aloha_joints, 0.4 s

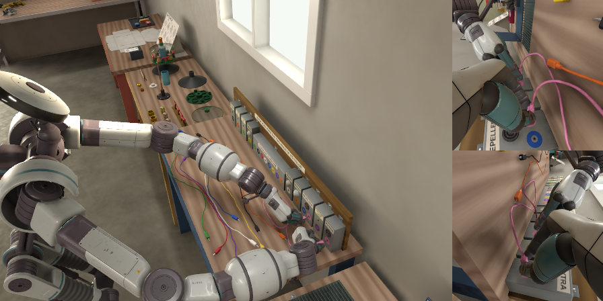R joints 83 51 -58 57 127 -50 -135, 942 -452 52, 78 7 -62, -8 100 2, 0, tips 22 45 153, 24 73 156, 9 56 79. L joints 98 -1 -89 55 56 -21 -42, 941 -315 54, 78 -8 -61, 8 100 -3, 0, tips 22 -46 153, 24 -74 156, 9 -55 80. Torso joints 460. Base. Camera 375 -1187 1194, 24 76 -61, 93 -35 -7
[1.715, -0.022, -1.546, 0.958, 0.973, -0.372, -0.726, 0.00, 0.022, -0.046, 0.153, 0.024, -0.074, 0.156, 0.009, -0.055, 0.080, 1.453, 0.888, -1.012, 1.000, 2.210, -0.878, -2.351, 0.00, 0.022, 0.045, 0.153, 0.024, 0.073, 0.156, 0.009, 0.056, 0.079, 0.460, 0.000, 0.000, 0.000]

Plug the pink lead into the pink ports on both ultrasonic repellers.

[1.723, -0.035, -1.557, 0.923, 1.030, -0.357, -0.773, 0.00, 0.024, -0.054, 0.151, 0.025, -0.066, 0.153, 0.009, -0.055, 0.079, 1.461, 0.869, -1.009, 0.970, 2.205, -0.888, -2.358, 0.00, 0.023, 0.052, 0.151, 0.025, 0.066, 0.153, 0.009, 0.056, 0.079, 0.460, 0.000, 0.000, 0.000]
